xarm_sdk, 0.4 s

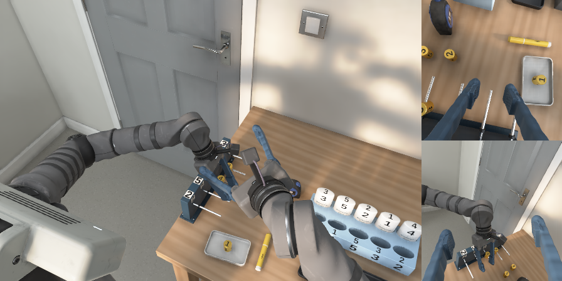R 433 38 1243, 38 87 -32, 89 -24 39, 124. L 540 149 885, 16 -41 -90, -93 -36 0, 39. Camera 70 -293 1822, 46 50 -74, 71 -70 -3
right.set_servo_cartesian([432.6, 37.9, 1243.2, 129.2, -59.7, 121.2])
right.set_gripper_position(850)
left.set_servo_cartesian([540.4, 148.9, 885.3, 179.7, -26.3, -68.5])
left.set_gripper_position(268)

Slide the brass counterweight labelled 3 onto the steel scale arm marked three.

right.set_servo_cartesian([432.7, 37.9, 1243.3, 129.2, -59.7, 121.3])
left.set_servo_cartesian([622.0, 224.7, 884.5, 180.0, -26.3, -68.5])
